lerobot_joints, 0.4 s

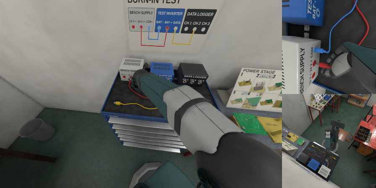R joints -78 23 90 30 153, 203 664 1006, -7 95 -31, 31 -28 -91, 13, tips 15 27 125, 15 67 125, 7 43 74. Torso joints 493. Base. Head 55 50. Camera -16 237 1440, 37 53 -77, 82 -57 0
{"j1.pos": -77.7, "j2.pos": 23.0, "j3.pos": 89.7, "j4.pos": 30.3, "j5.pos": 153.3, "grip.pos": 14, "thumb_x.pos": 15.3, "thumb_y.pos": 27.0, "thumb_z.pos": 124.8, "index_x.pos": 15.1, "index_y.pos": 67.1, "index_z.pos": 125.2, "middle_x.pos": 6.7, "middle_y.pos": 43.4, "middle_z.pos": 73.8, "t1.pos": 493.0, "forward.pos": 0.0, "left.pos": 0.0, "turn_left.pos": 0.0, "pan.pos": 55.0, "tilt.pos": 49.9}

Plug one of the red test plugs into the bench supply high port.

{"j1.pos": -77.9, "j2.pos": 25.0, "j3.pos": 87.2, "j4.pos": 31.1, "j5.pos": 153.2, "grip.pos": 14, "thumb_x.pos": 15.1, "thumb_y.pos": 27.3, "thumb_z.pos": 124.7, "index_x.pos": 15.0, "index_y.pos": 67.2, "index_z.pos": 125.6, "middle_x.pos": 6.6, "middle_y.pos": 43.4, "middle_z.pos": 73.5, "t1.pos": 493.0, "forward.pos": 0.0, "left.pos": 0.0, "turn_left.pos": 0.0, "pan.pos": 54.9, "tilt.pos": 49.9}
